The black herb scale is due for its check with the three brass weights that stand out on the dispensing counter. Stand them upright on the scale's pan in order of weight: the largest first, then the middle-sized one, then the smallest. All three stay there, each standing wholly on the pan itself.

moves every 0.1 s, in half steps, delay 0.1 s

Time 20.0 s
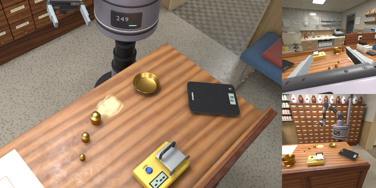C552 R452667456541507409411479459110e437584525

hold
R502506494502500501500
R505516484506502502500
R510532470512504504500
R517548455518504506491
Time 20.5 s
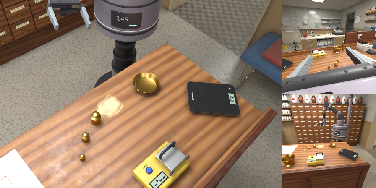C552 R453670454540510409411479459110e438584523

R519560442522506507500
R523568434527510508492
R527572432530514508500
R527572432530516508493
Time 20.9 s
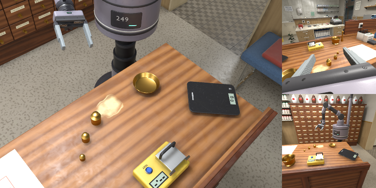C552 R458684440535527410410482460093e443586512

R526572434529516505500
R527572435530518503491
R529572436532522502500
R532572436530522500494
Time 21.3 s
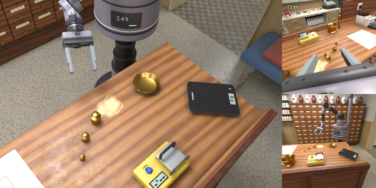C552 R464700425524547415406488467077e455589497

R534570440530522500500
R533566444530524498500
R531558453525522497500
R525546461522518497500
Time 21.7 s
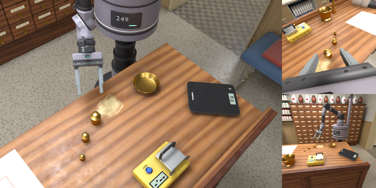C552 R471716412513563424402496480071e469595485

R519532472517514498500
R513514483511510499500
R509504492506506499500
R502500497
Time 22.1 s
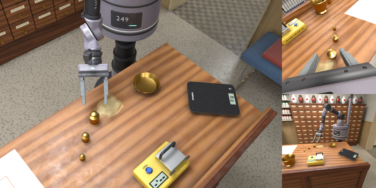C552 R475721406508571430401500489071e477598480

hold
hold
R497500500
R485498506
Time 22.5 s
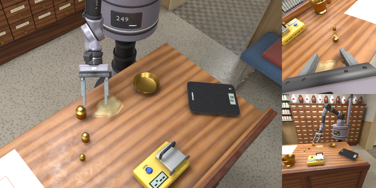C552 R475721406507571430401500489071e478598480

R470498510
R453502515
R447508517
R456508514
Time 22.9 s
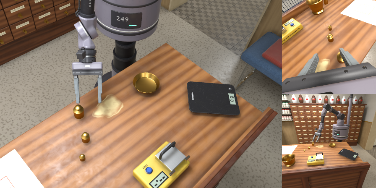C552 R467722409507571430401500489071e473598481

R473508509500502500500
R488504503
hold
hold
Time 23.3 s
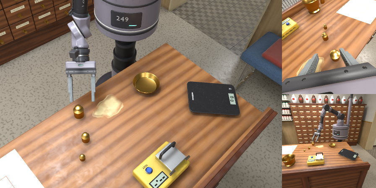C552 R462723410507571430401500490071e468599483

R500500500
R497500500
R489496504
R481494508
R480498507
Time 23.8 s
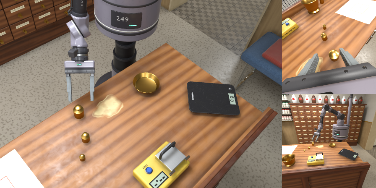C552 R461722411507571430401500490071e468599483

R481504505
hold
hold
hold
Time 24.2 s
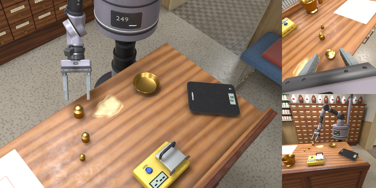C552 R458723412507571430401500490071e465599484

R500512497
R500526490
R502542484
R501552478502500501493
R503550477
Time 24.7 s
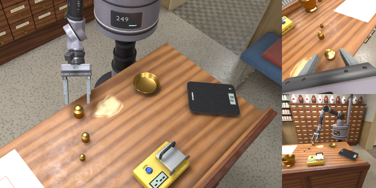C552 R458728410507571430401500490071e465605482

R503540480500500500490
R502528484
R501518488
hold
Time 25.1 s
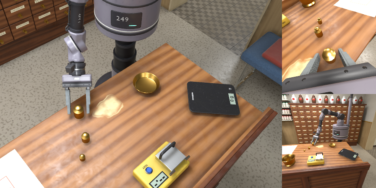C552 R458738405507572431401500490061e465614478

hold
R500500500
R500500500500500500469
hold
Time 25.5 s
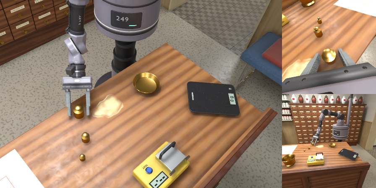C552 R458739405507572431401500490051e465615478

R500500500
hold
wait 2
R500488500
R504472501
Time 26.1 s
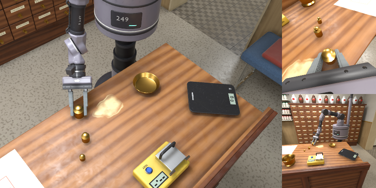C552 R458738405507572431401500490040e465615478

R519456502
R536446505
R560444508500496500500
R580450511500490500500
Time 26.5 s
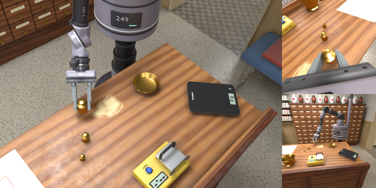C552 R464728405507572431401500490040e469606479

R593458514500486500500
R600468514501484498500
R603476514500482497500
R605482515500480497500
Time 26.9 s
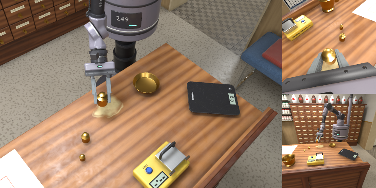C552 R485720408514572432402499480040e480596480

R606486516501478498500
R606488516500478500500
R608492517498478499500
R608494517500476497500
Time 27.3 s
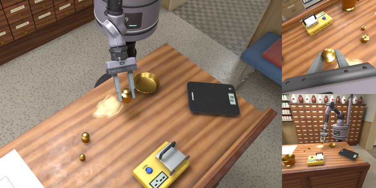C552 R508717412524572435406499465040e492592480

R608496517501476498500
R606496516500476500500
R607498519498476499500
R607500519500476497500
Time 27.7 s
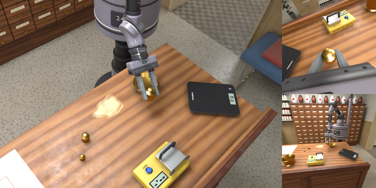C552 R532716415535572440414499449040e505591480

R607502519501476498500
R607502519501478498500
R607502519500478497500
R605504518498478499500
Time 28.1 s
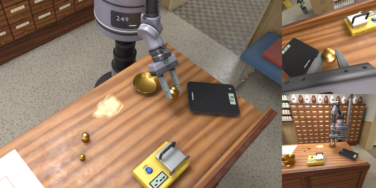C552 R556717419545572447424500436040e517592481

R605504518500480500500
R605506520501480498500
R604510519500482497500
R602514518498484499500
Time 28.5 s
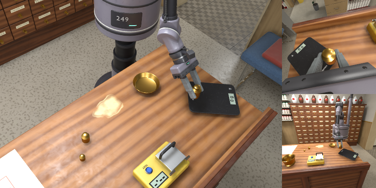C552 R579718423552572454434500425040e529595483

R599518516498488499500
R591524517500490500500
R571528512
R552530507
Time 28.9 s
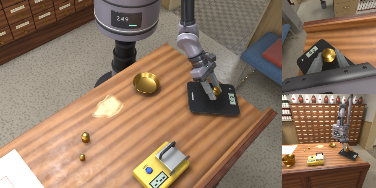C552 R600723427556572459441500419040e541602486

R531528506
R512522504
R503512502
hold
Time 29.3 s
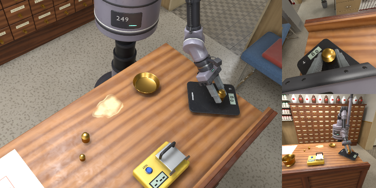C552 R605729428556572459441500419040e546609486

hold
hold
R498510499
R497520498
R497518498
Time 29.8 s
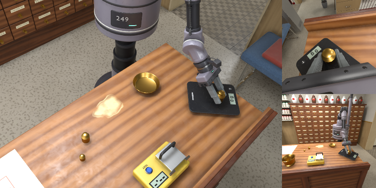C552 R605731428556572459441500419040e547610486

R498514499
R500508500
R500506500498502499517
hold
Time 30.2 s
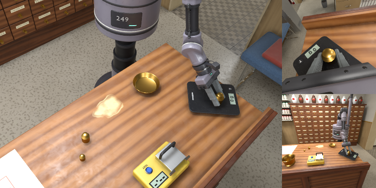C552 R605734427556572459441500419040e547613485

R499500502500500500500
hold
R500500500
hold
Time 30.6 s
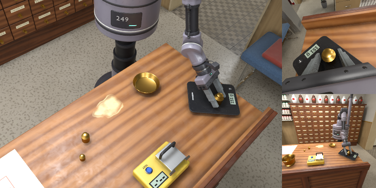C552 R605734427556572458441500420057e547614485

hold
hold
R491488505
R479474511
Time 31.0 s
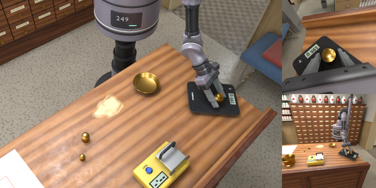C552 R605734428556572458441500420057e547614485

R461460515
R445450516
R425448508501502498500
R410452502501506498500
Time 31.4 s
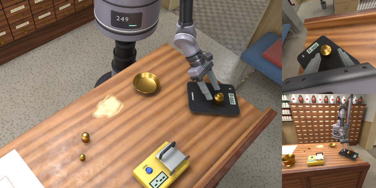C552 R595724431556571458440500420057e542603486

R402460493502512501500
R400468486502516501500
R397474479500518500500
R395480472500520500500
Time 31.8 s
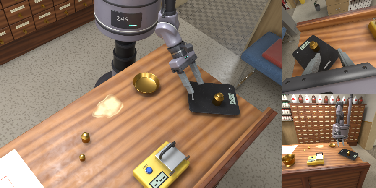C552 R573715429552571453432500426057e529592485

R396486468499522502500
R396490465499522502500
R396494465500522500500
R394496464500524500503
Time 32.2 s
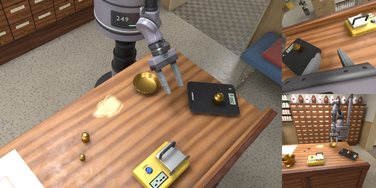C552 R549712422544571445422500438057e516588484

R395498460499526502500
R396500458499526502500
R395502457500526503500
R393504458500526503500
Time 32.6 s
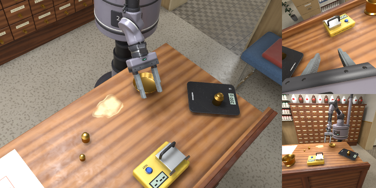C552 R526712413534570437412501453060e504588482

R396506458499526502500
R397506456499526502500
R396508455499524502500
R396512455499524502500
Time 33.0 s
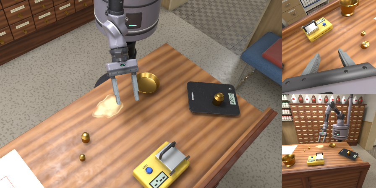C552 R503713404521570432404500470060e494591481

R396514455500522500500
R400518456500520500500
R405524452499518502500
R414528451499516502500
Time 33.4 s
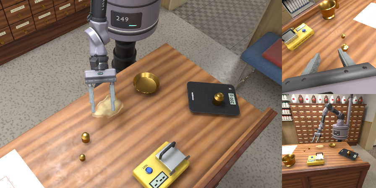C552 R481717394511570430401501485060e483597479

R433534459499512502500
R453536466
R474530475499504502500
R489522484
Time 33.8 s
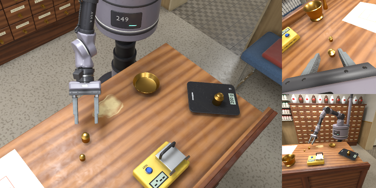C552 R468724386507570429400501491060e477608476

R498512493
hold
hold
R499508494
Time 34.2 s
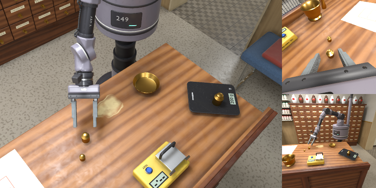C552 R468727384506570429400500492060e476612475

R500520487
R502532481
R501538476499500502493
R502536474
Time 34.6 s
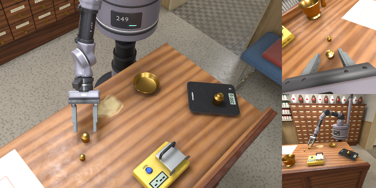C552 R468732381506570429400500492060e477617473

R501530478500500500491
R499522484
R500514490
R501506496
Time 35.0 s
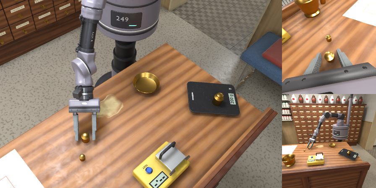C552 R468738377506570429400500492051e477626472

hold
hold
R498500499500500500469
hold
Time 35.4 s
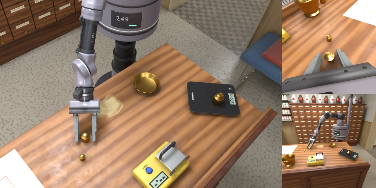C552 R469738376506570429400500492042e477627472

hold
hold
R500500500
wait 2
R502488501
R506472502
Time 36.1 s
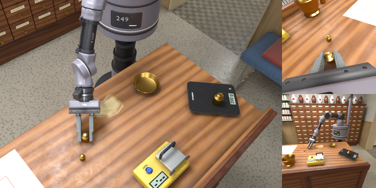C552 R468738376506570429400500492030e477627472

R518456509
R532444514
R556442525500494500500
R577448534500488500500
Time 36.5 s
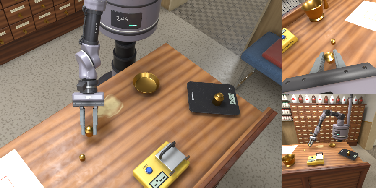C552 R474728379506570429400500492030e480617473

R589458538501484498500
R595470543501480498500
R597478544501478498500
R599482546501478498500
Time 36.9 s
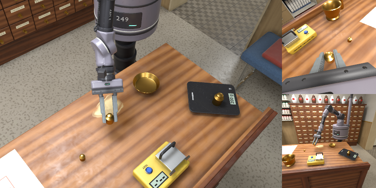C552 R493719388514570430402499480030e488604475

R601488545501476498500
R601492545501476498500
R600494547501474498500
R602496548500474497500
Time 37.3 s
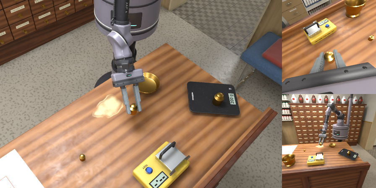C552 R515716398526570434407500463030e497597477

R602498548500474497500
R602500548501474498500
R602500548500474500500
R602502548500474500500
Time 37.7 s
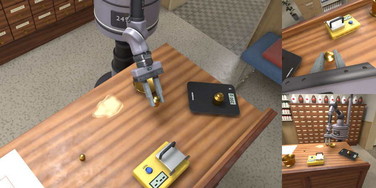C552 R538716408538570440416500446030e507594479

R600502547500474497500
R599504548500474497500
R599506548501476498500
R599508548501478498500
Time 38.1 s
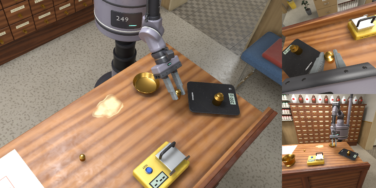C552 R560717419548570447427499432030e518594481

R599512548501480498500
R597514547501482498500
R593520546500484500500
R585526543498488499500
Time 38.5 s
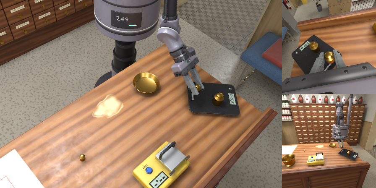C552 R581720429555570455437500422030e531596484

R568530532500492497500
R549534525
R529530515
R512522507
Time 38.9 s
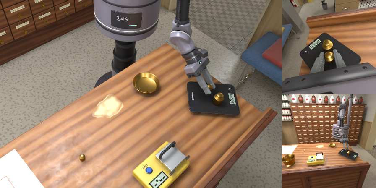C552 R595727436558570458441500419030e542602486

R503512502
hold
hold
hold
R500510500
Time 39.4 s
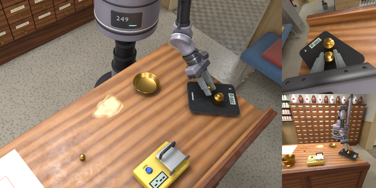C552 R596729436558570458441500419030e543605486

R500520500
R500520500
R500516500
R500510500500502500500
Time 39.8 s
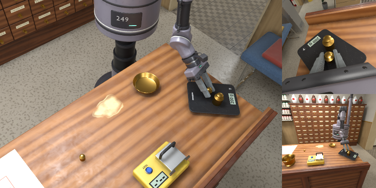C552 R596733436558570458441500419030e544608485

R500506500500502500517
hold
hold
hold
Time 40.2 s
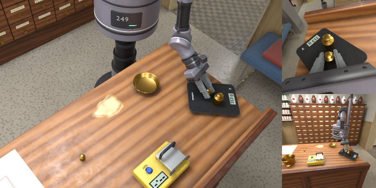C552 R596734436558570457440500420042e544610484

hold
hold
R492490507
R481476511
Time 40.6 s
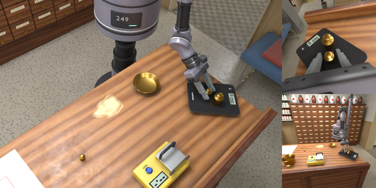C552 R595734436558570457440500420047e544610484

R464462510
R447454510
R429450501500502500500
R416452491500504500500
